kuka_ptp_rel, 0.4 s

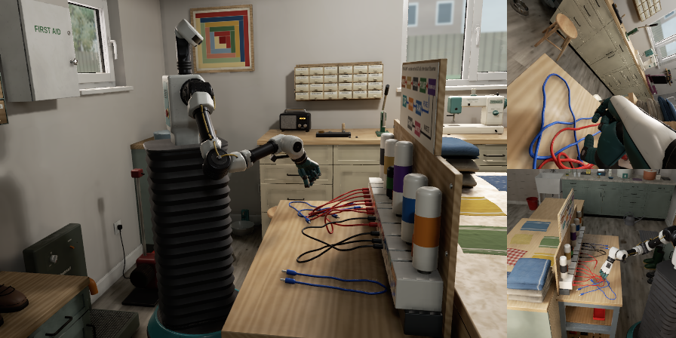R joints -5 40 114 46 -66 -39, 429 -360 112, 20 -26 -94, 68 73 -6, 13, tips 17 27 107, 17 67 108, 7 44 74, -10 40 66, -22 39 60. Torso joints 425. Base. Camera -342 -1928 593, 31 93 -22, 95 -32 -4

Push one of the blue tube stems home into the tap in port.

PTP_REL {A1 2.49, A2 -5.58, A3 -0.99, A4 0.00, A5 -4.75, A6 -3.09}
GRIP(13.2)
